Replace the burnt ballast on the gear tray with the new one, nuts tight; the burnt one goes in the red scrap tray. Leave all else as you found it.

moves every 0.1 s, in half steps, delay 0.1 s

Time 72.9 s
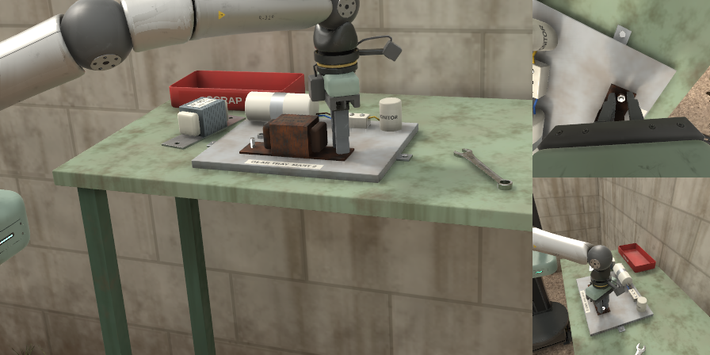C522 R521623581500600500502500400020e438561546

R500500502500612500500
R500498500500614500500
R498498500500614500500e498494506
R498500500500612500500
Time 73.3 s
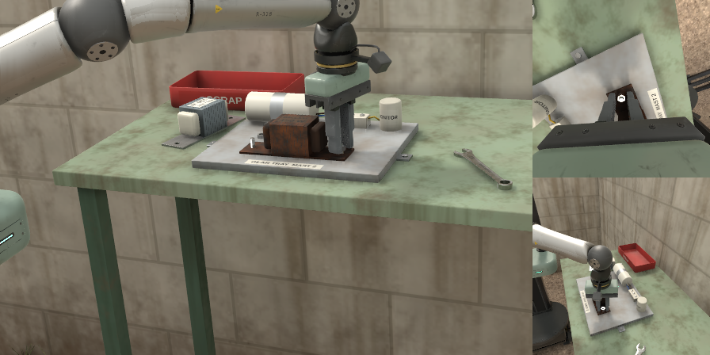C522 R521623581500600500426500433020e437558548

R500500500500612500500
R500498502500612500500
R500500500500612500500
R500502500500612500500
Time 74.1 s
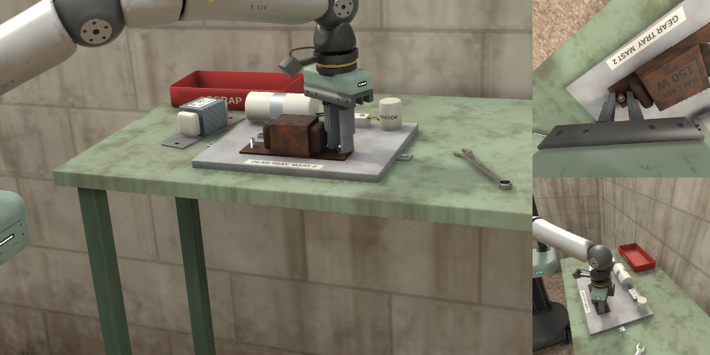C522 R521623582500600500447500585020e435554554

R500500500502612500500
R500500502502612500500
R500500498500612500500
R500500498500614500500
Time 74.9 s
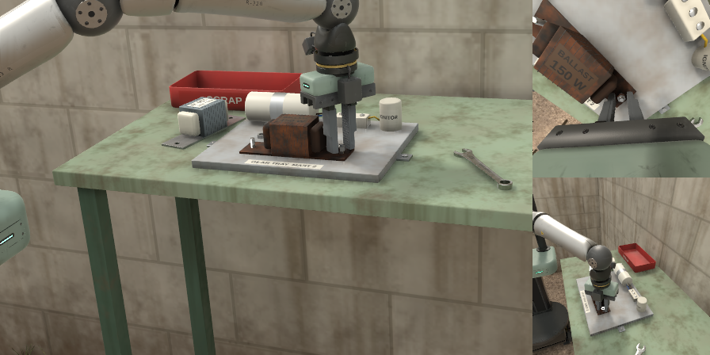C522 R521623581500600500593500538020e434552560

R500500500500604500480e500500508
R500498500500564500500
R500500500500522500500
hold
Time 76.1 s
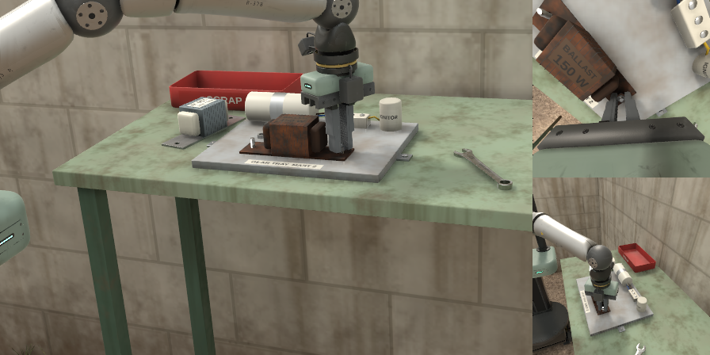C522 R521623581500600500577500563012e434552559

R500500500500386500500
R500500500500388500500
R500500500500388500500e505508480
R500500500500388500500
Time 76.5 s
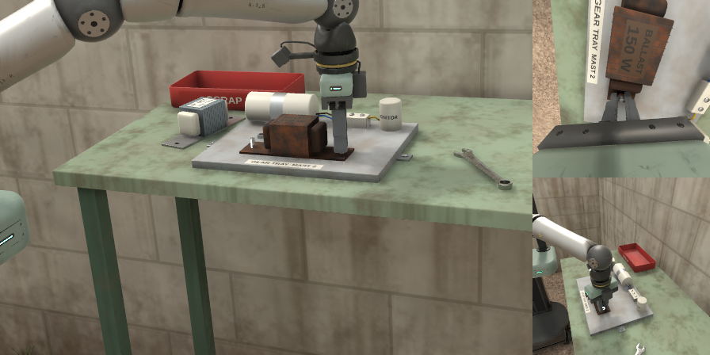C522 R521623581500600500502500600012e435553556

R500500500500388500500
R500500500500386500500
R500500500500386500500
R500500500500388500500
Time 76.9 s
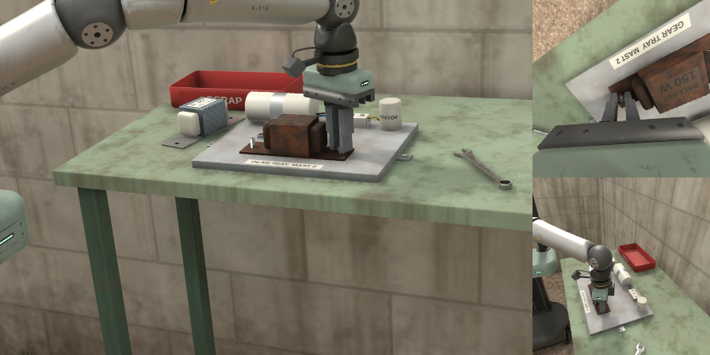C522 R521623581500600500424500565012e436555552

R500500500500388500500
R500500500500388500500
R500500500500388500500e503512484
R500500500500386500500
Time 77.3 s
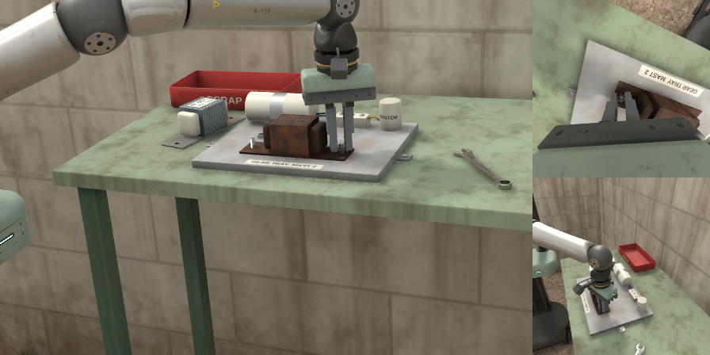C522 R521623581500600500401500484012e437557550

R500500500500388500500
R500500500500388500500
R498500500500388500500
R498500500500388500500
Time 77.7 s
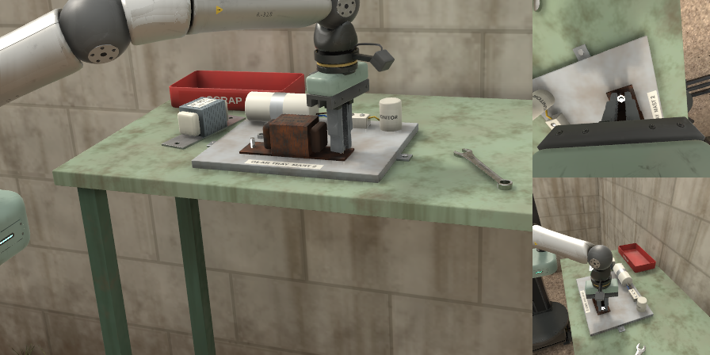C522 R521622581500600500449500414012e438559548

R498500500500394500500
R498500500500434500500
hold
R500500500
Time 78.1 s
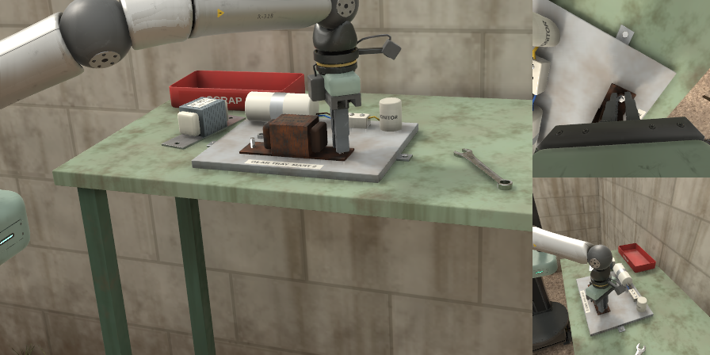C522 R521622581500600500517500402012e438560546

hold
R500500500500500500510
R500500500500500500508
hold
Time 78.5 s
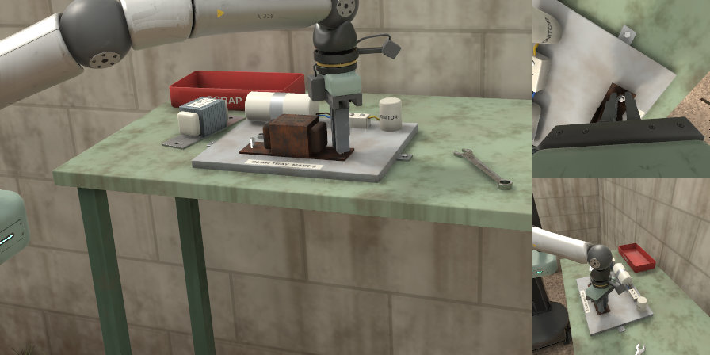C522 R521622581500600500518500402022e438560546

hold
R500500502500506500500
R500500500500538500500e500504498
R500500500500572500500
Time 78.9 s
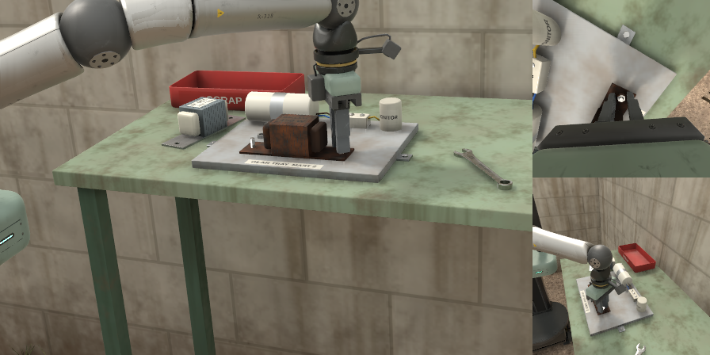C522 R521622582500600500512500401020e438560546

R500500500502588500500
R500498502500590500500
R500500500500590500500
R500500500500584500480
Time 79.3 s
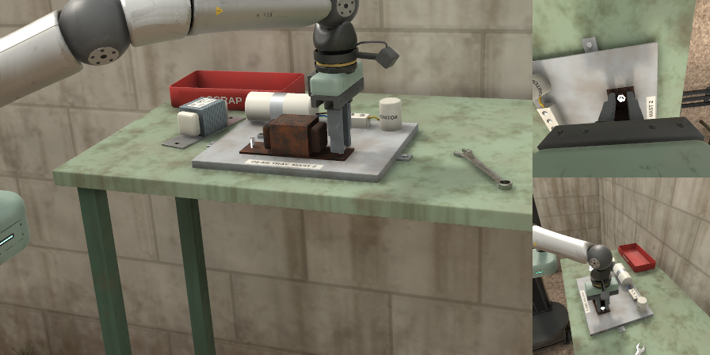C522 R521622582500600500448500414020e438560547

R498500498500552500500
R500500500
R500500500500502500500
R500500500500496500500
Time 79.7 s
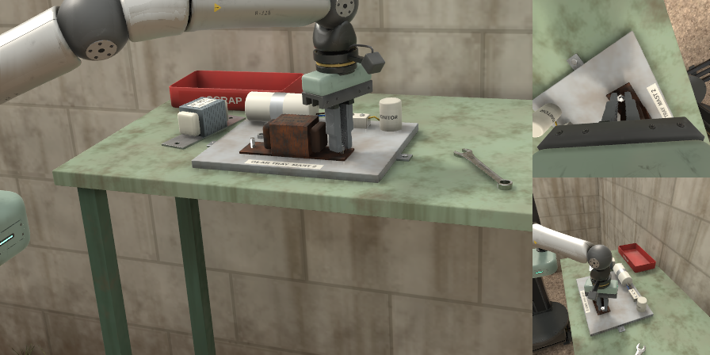C522 R521622581500600500424500435012e437558548

R500498500500472500500
R500496500500452500500
R500496500500464500500
hold
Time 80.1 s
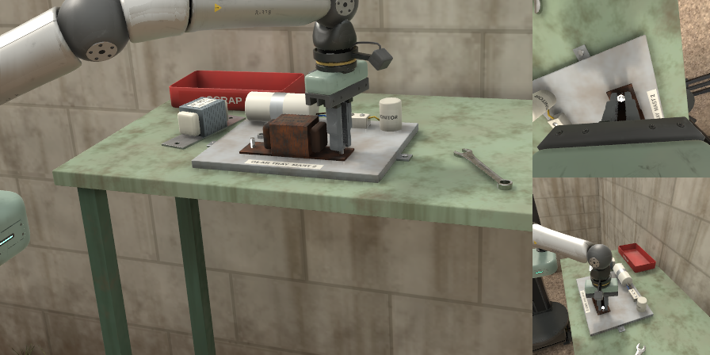C522 R521622582500600500441500420012e437558548

hold
R500484500
R500464502
R495440512500498500500
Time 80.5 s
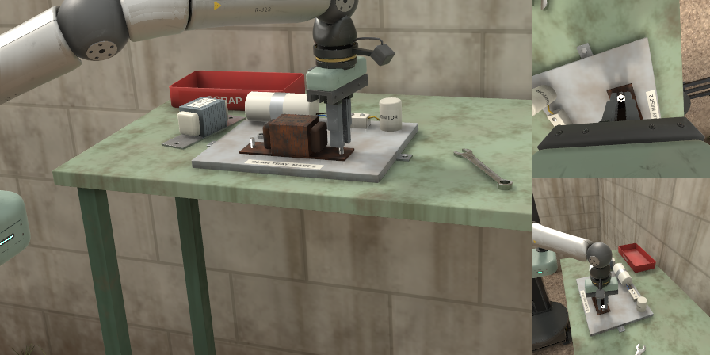C522 R521619581500600500442500418012e437558548

R489428524500494500500
R478444543500490500500
R469470559500486500500e493478516
R465488568500482502500e493484516
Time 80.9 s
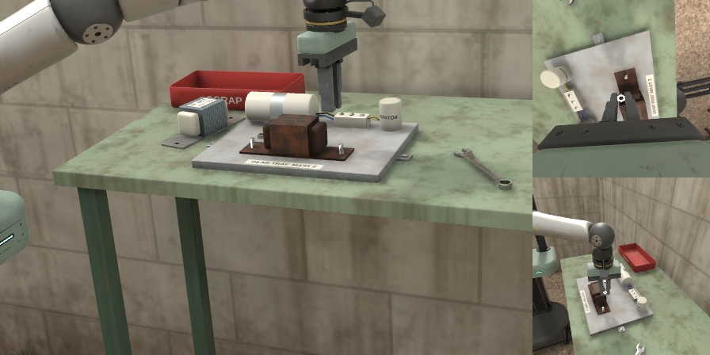C522 R518607589500600500447500415012e435553552

R465500570500482500500e493486516
R471518563500484500500
R476536551500488500500
R487564531500494500500
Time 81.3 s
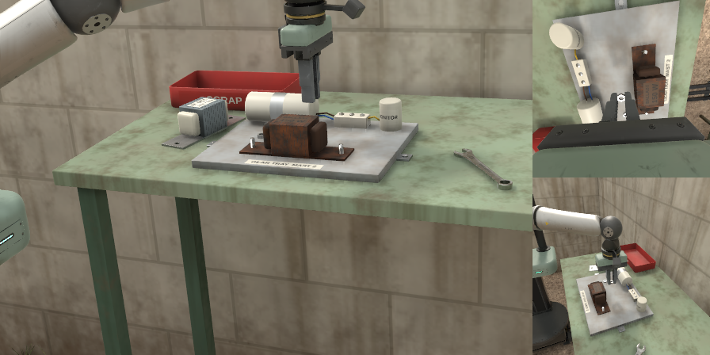C522 R511608603500600500459500409012e434550555

R493582512500496500500
R500570502
R500544500
R500520500
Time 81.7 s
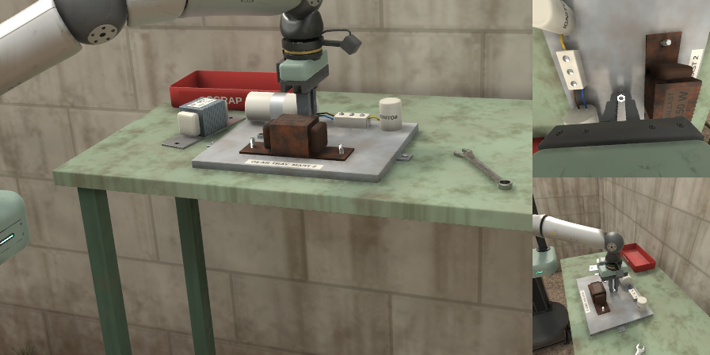C522 R509623606500600500461500408012e435554555

R500506500
hold
hold
R500500500500500500510
R500500500500500500508
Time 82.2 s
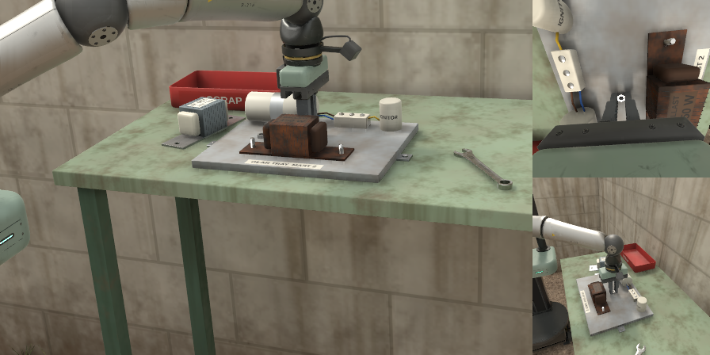C522 R509625606500600500461500408012e436555555

hold
hold
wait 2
R500484500
R500464500
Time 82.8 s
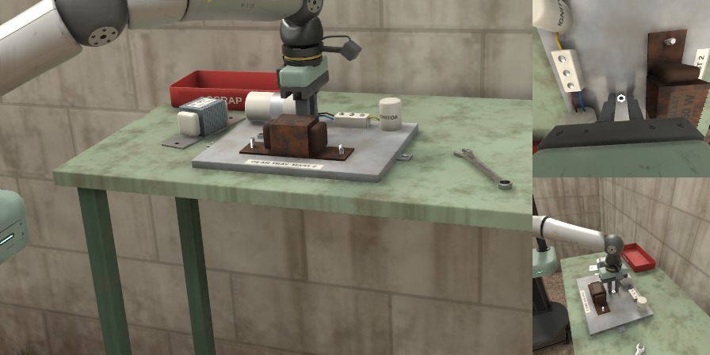C522 R509625606500600500461500408020e436555555

R500434500
R500416498500500500513
R495424486
R487446467500500500534
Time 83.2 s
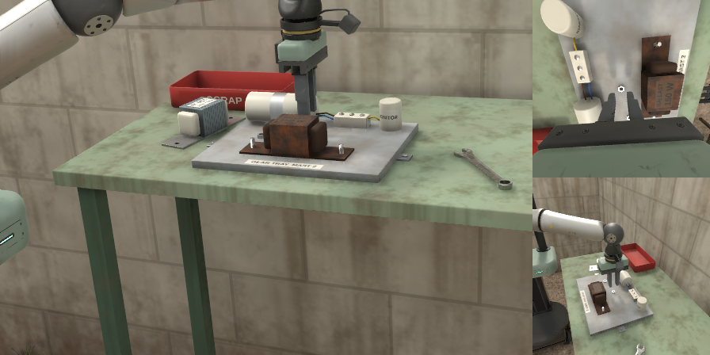C522 R509612606500600500461500408031e433550556

R481472443
R475494429500500500515e477468429
R479512437e483480437
R488526457e490490459
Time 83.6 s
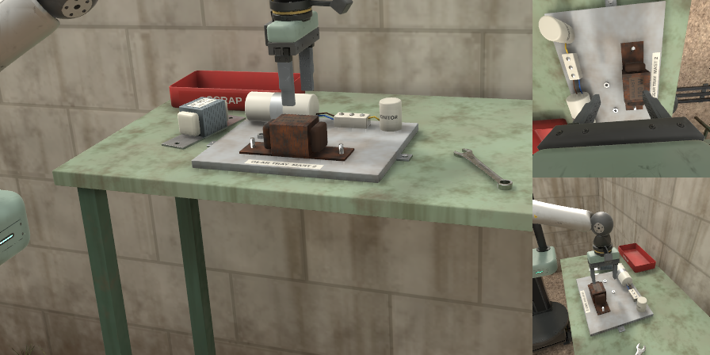C522 R505604595501600500461500408078e429543546

R493552482
R498574494
R500566500
R500544500
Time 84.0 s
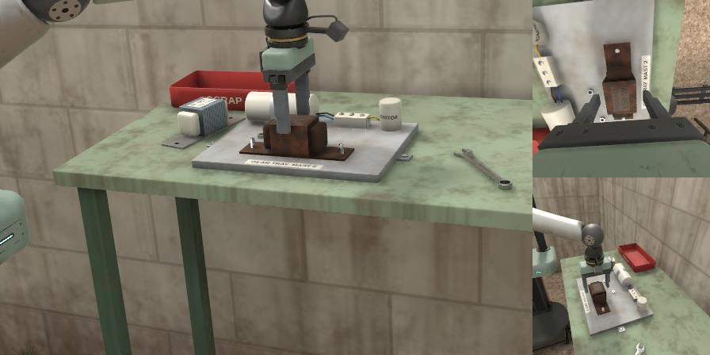C522 R503615589500600500461500408078e428543540

R500520500
R500508502
hold
hold
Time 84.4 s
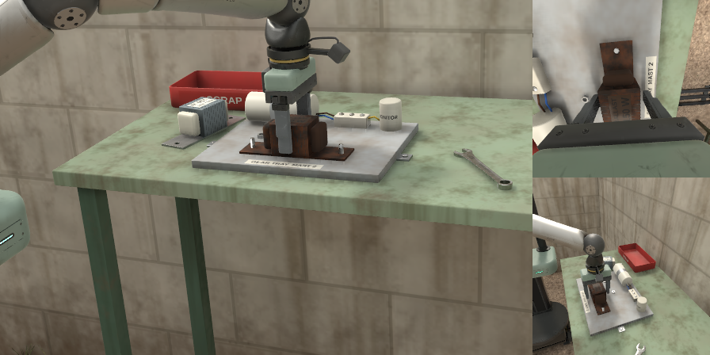C522 R503621589500600500461500408078e429545540

R500500500500500500460
R500498500500500500460
R500498500500500500460
R500500498500500500490
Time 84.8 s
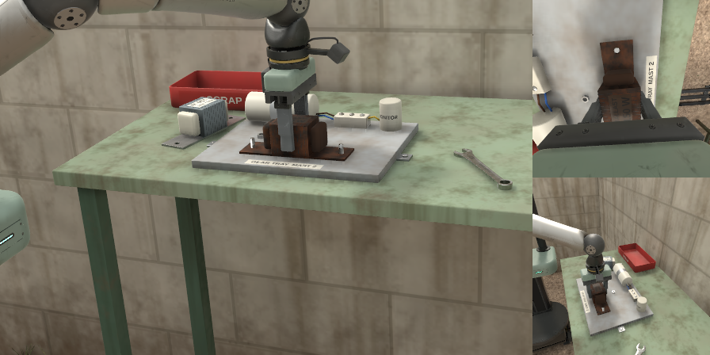C522 R503621589500600500461500408056e429545540

R500500498500500500490
R500500500500500500490
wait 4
R500494498
R500482498e500486498
R500464500e500470498
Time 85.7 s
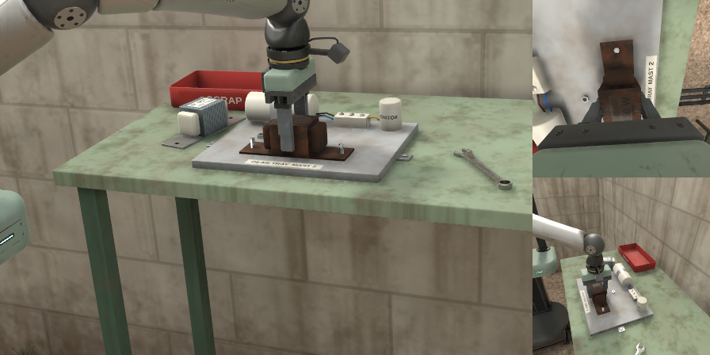C522 R503621589500600500461500408056e429545540

R500442502e498456502
R500424502e494448504
R500432500e496450504
R498446500e498456502
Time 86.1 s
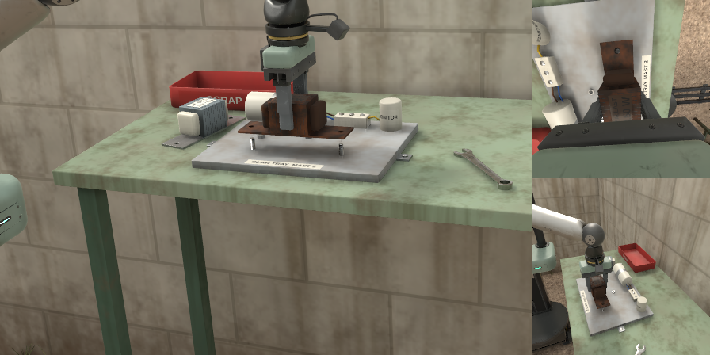C522 R504610589500600500461500408056e429537539

R498456500e500460500
R500454500e500460500
R498460500e500460500
R498476500e504478498
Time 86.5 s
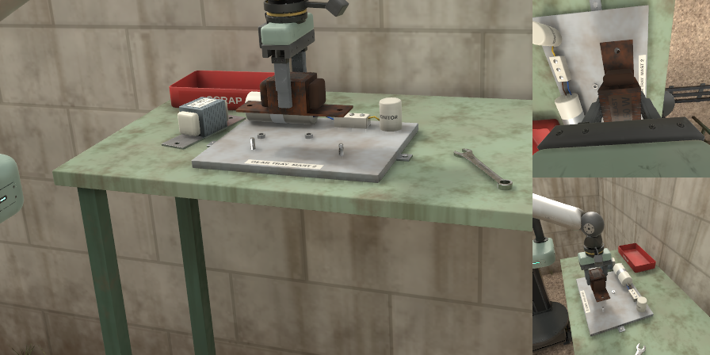C522 R504602589500600500461500408056e429528539

Re502494500
hold
hold
hold
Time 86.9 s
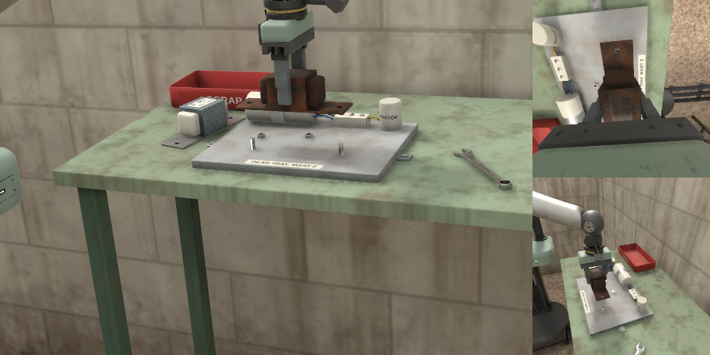C522 R503602589500600500461500408056e430526539

R493484516
R486480535
R477480567
R470484591
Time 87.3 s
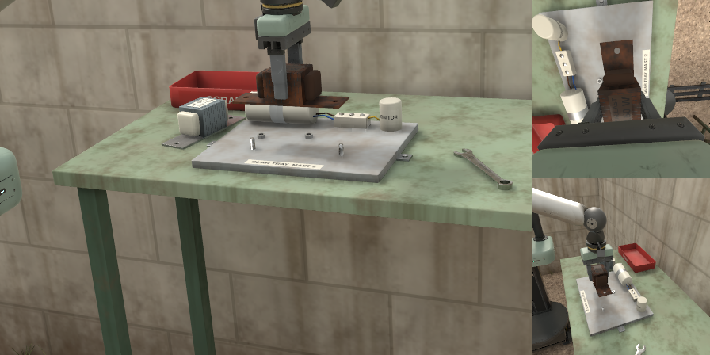C522 R502600595500600500461500408056e430525541

R465488605
R463488608
R461488608
R461490608
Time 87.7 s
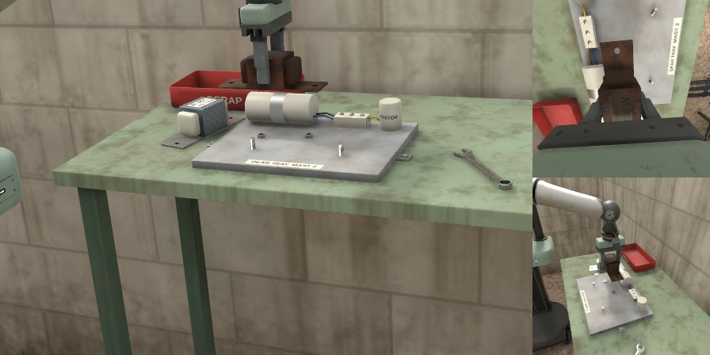C522 R494600618500600500461500408056e430525554

R463490608
R463490608502498500500
R463496608
R463504606
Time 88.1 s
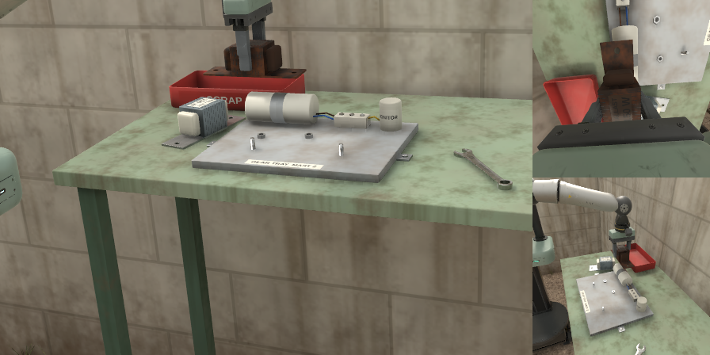C522 R486600643500600500462500408056e430528570

R463512606
R463518608
R463520604
R466518597
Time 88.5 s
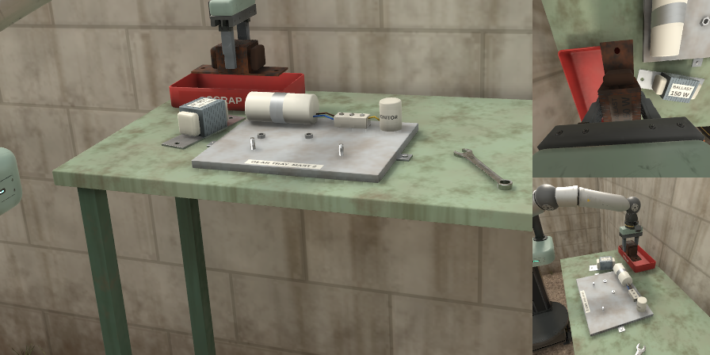C522 R479605664500600500462500408056e428536590

R475510569
R486500541500498500500
R495492516
R498490504
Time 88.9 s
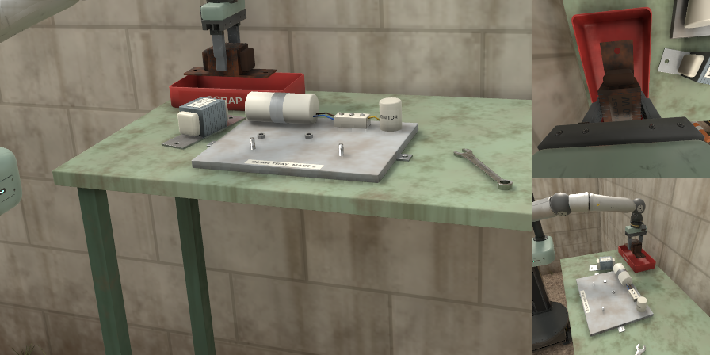C522 R473610681500600500463500407056e423546605

hold
hold
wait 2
R498486496
hold
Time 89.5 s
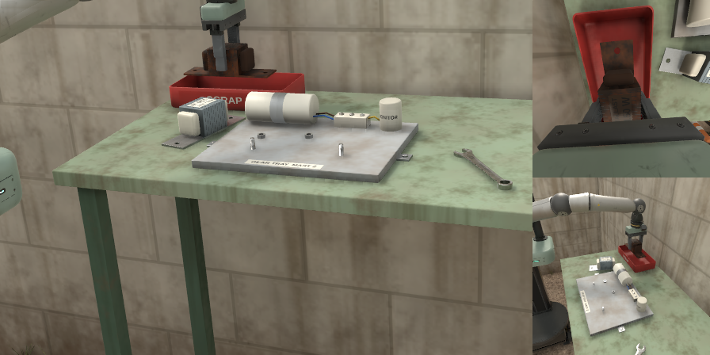C522 R473610681500600500463500407056e423547606

R500486498
hold
hold
R498500498
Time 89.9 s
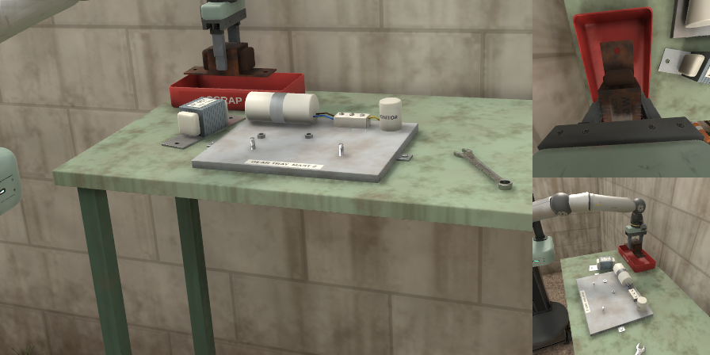C522 R473610681500600500463500407056e423547606

R500514498
R500534498
R500544500
R500536500
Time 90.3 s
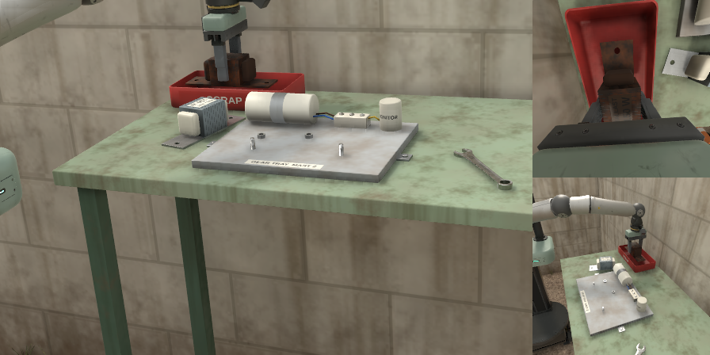C522 R474617681500600500462500407056e424548605

R500518500
R498504498
R498498498
hold
